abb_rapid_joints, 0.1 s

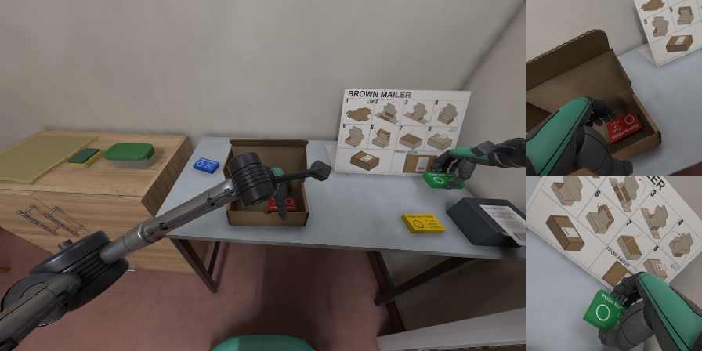R joints 28 60 4 80 61 -69 -9, 546 -557 89, 2 -1 -100, 100 -5 2, 49, tips 16 14 125, 21 78 126, 4 78 125, -12 78 122, -28 74 109. L joints 55 22 -59 123 23 -95 75, 444 -51 106, 1 -26 -96, -100 1 -1, 74, tips 15 -2 124, 21 -91 126, 4 -92 125, -13 -92 121, -27 -92 108. Torso joints 215. Base. Head 0 34. Camera 157 -1 469, 72 0 -69, 0 -100 0
T_ROB_R: MoveAbsJ [28.0,59.6,4.3,79.6,60.6,-69.3,-9.0], vmax, fine, tool0;
T_ROB_R: g_MoveTo 49.1;
T_ROB_R: Set_thumb [15.8,14.1,124.5];
T_ROB_R: Set_index [21.1,78.0,125.6];
T_ROB_R: Set_middle [3.8,78.3,125.3];
T_ROB_R: Set_ring [-12.5,78.2,121.7];
T_ROB_R: Set_little [-27.6,74.4,109.3];
T_ROB_L: MoveAbsJ [54.8,21.6,-58.8,122.6,23.3,-95.3,74.8], vmax, fine, tool0;
T_ROB_L: g_MoveTo 74.0;
T_ROB_L: Set_thumb [14.9,-2.5,124.4];
T_ROB_L: Set_index [21.1,-91.4,125.6];
T_ROB_L: Set_middle [3.8,-91.6,125.3];
T_ROB_L: Set_ring [-12.7,-91.7,121.3];
T_ROB_L: Set_little [-27.2,-92.1,108.1];
Set_torso [215.4];
Set_base [0.0,0.0,0.0];
Set_head [-0.1,34.5];

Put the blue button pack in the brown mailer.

T_ROB_R: MoveAbsJ [18.8,59.8,8.7,92.9,58.9,-70.9,0.6], vmax, fine, tool0;
T_ROB_R: g_MoveTo 34.3;
T_ROB_R: Set_thumb [15.6,25.9,123.3];
T_ROB_R: Set_index [21.0,71.0,125.0];
T_ROB_R: Set_middle [3.9,75.4,124.6];
T_ROB_R: Set_ring [-12.3,76.3,121.4];
T_ROB_R: Set_little [-27.6,75.2,109.3];
T_ROB_L: MoveAbsJ [51.8,29.2,-54.6,129.9,26.7,-95.4,73.4], vmax, fine, tool0;
T_ROB_L: g_MoveTo 74.2;
T_ROB_L: Set_thumb [14.9,-2.1,124.4];
T_ROB_L: Set_index [21.1,-91.7,125.6];
T_ROB_L: Set_middle [3.8,-91.8,125.3];
T_ROB_L: Set_ring [-12.6,-91.5,121.3];
T_ROB_L: Set_little [-27.4,-93.6,107.4];
Set_base [-0.2,0.0,0.0];
